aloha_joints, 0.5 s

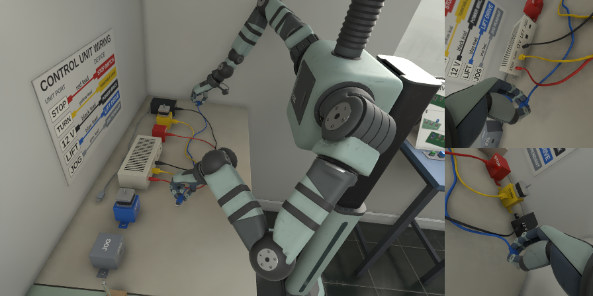R joints 135 58 -17 108 -13 16 -78, 434 -448 59, 7 -17 -98, 98 22 3, 9, tips 13 29 104, 20 49 105, 5 52 106, -8 36 47. L joints 25 33 139 124 75 74 -79, 416 117 51, 12 17 -98, -93 38 -5, 10, tips 13 -29 104, 20 -50 105, 5 -52 105, -8 -37 46. Torso joints 776. Base. Camera 338 645 660, -3 -79 -61, -99 -5 11
[0.433, 0.583, 2.426, 2.173, 1.305, 1.287, -1.379, 0.12, 0.013, -0.029, 0.104, 0.020, -0.050, 0.105, 0.005, -0.052, 0.105, -0.008, -0.037, 0.046, 2.350, 1.006, -0.294, 1.888, -0.233, 0.275, -1.364, 0.11, 0.013, 0.029, 0.104, 0.020, 0.049, 0.105, 0.005, 0.052, 0.106, -0.008, 0.036, 0.047, 0.776, 0.000, 0.000, 0.000]

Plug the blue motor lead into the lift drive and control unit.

[0.650, 0.943, 2.148, 2.141, 0.792, 0.672, -1.960, 0.00, 0.014, -0.045, 0.097, 0.019, -0.042, 0.102, 0.004, -0.043, 0.101, -0.008, -0.037, 0.046, 2.182, 0.841, -0.085, 2.023, -0.312, 0.251, -1.608, 0.00, 0.014, 0.043, 0.099, 0.019, 0.044, 0.103, 0.005, 0.043, 0.102, -0.008, 0.036, 0.047, 0.777, 0.000, 0.000, 0.000]
